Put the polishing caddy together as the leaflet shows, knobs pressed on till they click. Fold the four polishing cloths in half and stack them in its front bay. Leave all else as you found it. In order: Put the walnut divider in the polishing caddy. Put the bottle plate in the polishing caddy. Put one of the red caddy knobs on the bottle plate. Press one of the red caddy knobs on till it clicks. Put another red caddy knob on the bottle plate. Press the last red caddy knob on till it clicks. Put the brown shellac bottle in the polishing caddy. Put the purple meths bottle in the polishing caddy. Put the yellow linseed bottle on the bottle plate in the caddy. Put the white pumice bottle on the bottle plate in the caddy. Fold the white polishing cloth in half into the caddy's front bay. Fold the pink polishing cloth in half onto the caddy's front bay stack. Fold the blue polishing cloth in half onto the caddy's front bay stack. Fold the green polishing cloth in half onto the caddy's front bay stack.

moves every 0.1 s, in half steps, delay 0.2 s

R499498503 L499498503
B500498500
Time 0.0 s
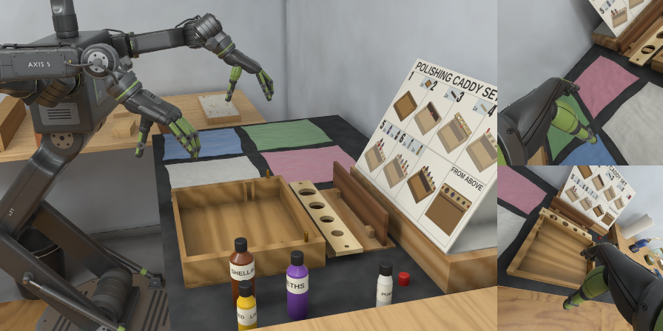C522 R453593504500600501600500497096t515488623i521606624m504606625r487607622l472604602e353543496 L495595613500600500400500505096t515512623i521394624m504394625r487393622l472396602e456560690

B500494501
B501489503
R497498497 B502483505
B502477506
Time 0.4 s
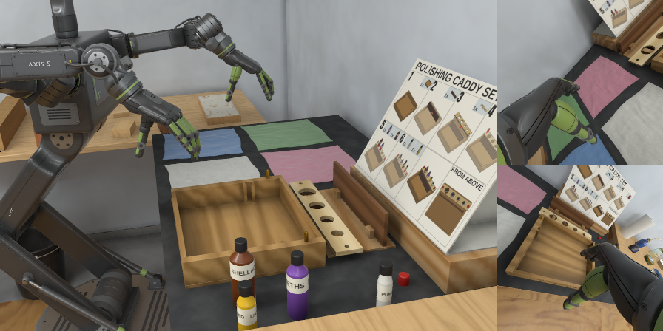C522 R454593503500600500600500497096t515488623i521606624m504606625r487607622l472604602e354543493 L495595612500600500400500504096t515512623i521394624m504394625r487393622l472396602e455560687

B502471507
B502467508
B503462510
B503458511
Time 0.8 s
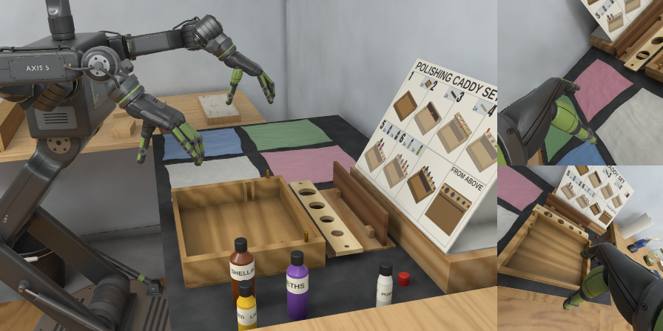C522 R457593492500600501600500499096t515488623i521606624m504606625r487607622l472604602e357543482 L496595602500600500400500502096t515512623i521394624m504394625r487393622l472396602e455560678

L498498501 B504454512
B504450512
B504446513
B505444514
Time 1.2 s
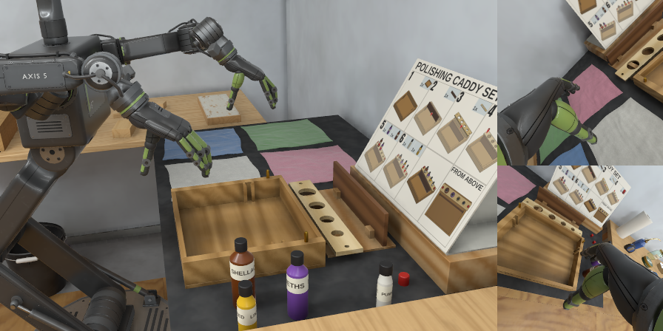C522 R462593476500600501600500503096t515488623i521606624m504606625r487607622l472604602e363543462 L497595587500600500400500499096t515512623i521394624m504394625r487393622l472396602e454560661

B505442515
B505440515
B505438516
B505438516
